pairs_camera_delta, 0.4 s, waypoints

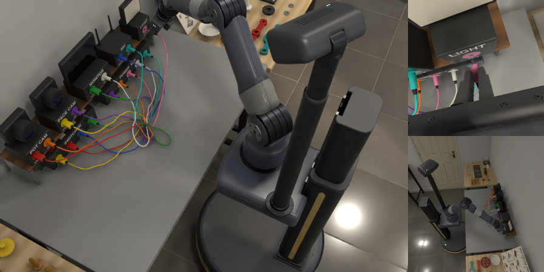R -201 -411 1689, -45 29 85, 46 -73 50, 11. Base. Camera 1320, 0 -56 -83

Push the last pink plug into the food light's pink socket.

position x=-7 y=-4 z=+1 grip=-11 | base forward=+0 left=+0 turn_left=+0.0
